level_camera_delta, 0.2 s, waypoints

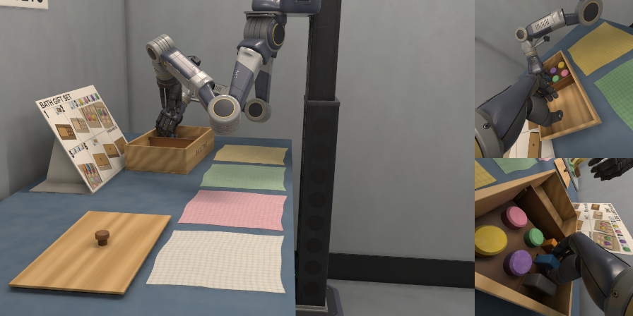R -260 415 1880, -35 94 -1, -17 -7 -98, 19, tips 15 28 124, 21 62 125, 4 63 125, -12 62 121, -28 59 109. L -203 273 1626, 0 100 0, -10 0 -100, 29, tips 15 -25 125, 21 -68 125, 4 -69 125, -12 -69 122, -28 -72 110. Base. Camera 475, 0 26 97, 100 -2 0

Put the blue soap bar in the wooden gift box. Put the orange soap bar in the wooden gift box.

R501502498505500501485t500519494i499486495m500496498r500496498l500500500 L500500500500500500499t500500500i500500500m500500500l500500500
